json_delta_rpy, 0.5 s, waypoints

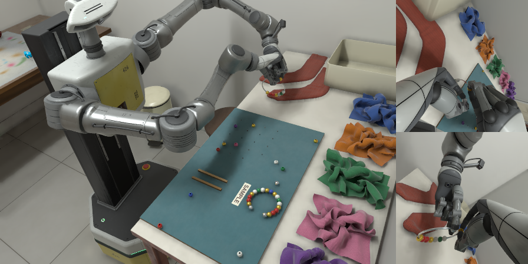R 640 301 137, 49 16 -86, 43 81 40, 0, tips 18 40 122, 19 63 124, 7 49 67, -11 47 60. L 603 308 139, 1 -98 -17, -58 -14 80, 1, tips 17 -39 134, 17 -63 135, 7 -49 68, -11 -47 60. Camera 888 -717 786, -41 64 -65, 89 45 -11

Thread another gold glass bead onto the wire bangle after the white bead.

{"right": {"position": {"x": 8.1, "y": 1.3, "z": -15.6}, "rotation": {"roll": -0.2, "pitch": 0.4, "yaw": 0.1}, "thumb": {"thumb_x": 0.3, "thumb_y": 6.7, "thumb_z": -2.6}, "index": {"index_x": 1.3, "index_y": -7.4, "index_z": -3.4}, "middle": {"middle_x": 0.0, "middle_y": -0.2, "middle_z": 0.3}, "ring": {"ring_x": 0.0, "ring_y": -0.5, "ring_z": 0.1}}, "left": {"position": {"x": 0.3, "y": -0.3, "z": 0.0}, "rotation": {"roll": 0.3, "pitch": -0.1, "yaw": 0.0}, "grip": 0.00, "thumb": {"thumb_x": 7.0, "thumb_y": -15.1, "thumb_z": -5.3}, "index": {"index_x": 2.8, "index_y": 16.9, "index_z": -7.0}, "middle": {"middle_x": -0.1, "middle_y": -0.1, "middle_z": 0.0}, "ring": {"ring_x": 0.0, "ring_y": -0.1, "ring_z": 0.0}}}
